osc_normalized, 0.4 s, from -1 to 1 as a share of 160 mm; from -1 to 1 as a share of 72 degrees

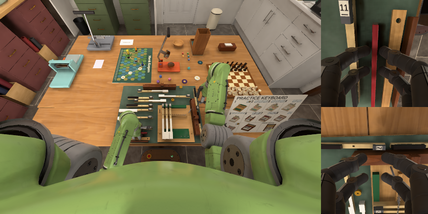R 474 -279 933, 0 0 -100, -100 0 0, 21, tips 18 -18 146, 18 18 147, -18 18 147, -18 -18 147. L 267 150 832, 0 0 -100, -100 -1 0, 12, tips 18 14 146, 18 -14 146, -18 -15 146, -18 14 146. Base. Head 0 63. Camera 94 0 1564, 45 0 -89, 0 -100 0

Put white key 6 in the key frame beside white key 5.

[0.000, 0.000, 0.000, 0.000, 0.000, 0.000, 0.67, 0.000, 0.000, 0.000, 0.000, 0.000, 0.000, 0.000, 0.000, 0.000, 0.000, 0.000, 0.000, 0.036, 0.000, 0.154, 0.000, 0.000, -0.018, 0.79, 0.000, 0.000, 0.000, 0.000, 0.000, 0.000, 0.000, 0.000, 0.000, 0.000, 0.000, 0.000, 0.000, 0.000, 0.000, 0.000, 0.000]
